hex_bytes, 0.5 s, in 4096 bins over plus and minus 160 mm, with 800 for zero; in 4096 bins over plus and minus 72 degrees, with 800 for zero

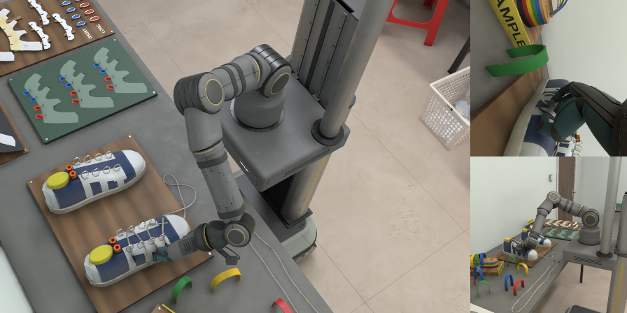R -53 1245 540, -45 81 38, -81 -19 -55, 6, tips 14 27 90, 14 55 91, 5 37 62. Base. Camera 2103, 8 83 55, 100 -9 0

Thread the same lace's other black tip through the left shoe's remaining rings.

72481479B800800800F048008008008047DC800800800800800800800
